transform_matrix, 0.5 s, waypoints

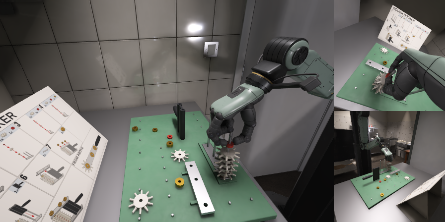R 473 145 138, -1 15 -99, 100 4 0, 6, tips 23 38 128, 24 72 131, 8 53 78, -13 50 69. Base. Camera 631 481 422, 2 -89 -46, -100 0 -4
matrix: -0.043 0.999 -0.006 0.473 0.988 0.043 0.147 0.145 0.147 0.001 -0.989 0.138; gripper: 0.006; thumb: 0.023 0.038 0.128; index: 0.024 0.072 0.131; middle: 0.008 0.053 0.078; ring: -0.013 0.050 0.069
base: 0.000 0.000 0.000

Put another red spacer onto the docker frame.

matrix: -0.043 0.999 -0.002 0.473 0.988 0.042 0.148 0.145 0.148 0.004 -0.989 0.117; gripper: 0.000; thumb: 0.023 0.041 0.127; index: 0.025 0.069 0.129; ring: -0.013 0.050 0.070
